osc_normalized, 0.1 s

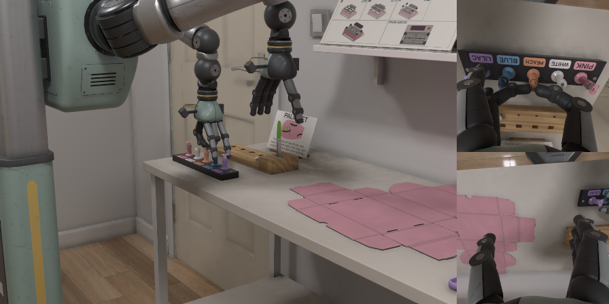R 463 -225 207, 0 0 -100, -1 100 0, 126, tips 0 -75 145, 23 74 147, 0 74 147, -23 74 147. L 451 90 57, -2 0 -100, 1 100 0, 4, tips 0 12 128, 23 -79 145, 0 -9 129, -23 -79 145. Base. Camera -445 -1340 448, 55 80 -23, 83 -56 -1

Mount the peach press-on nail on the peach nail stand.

[0.000, 0.000, 0.000, 0.000, 0.000, 0.000, -1.00, 0.000, 0.000, 0.000, 0.000, 0.000, 0.000, 0.000, 0.000, 0.000, 0.000, 0.000, 0.000, -0.003, -0.004, 0.022, 0.000, 0.000, 0.000, 0.99, 0.000, 0.000, 0.000, 0.000, 0.000, 0.000, 0.000, 0.000, 0.000, 0.000, 0.000, 0.000, 0.000, 0.000, 0.000]
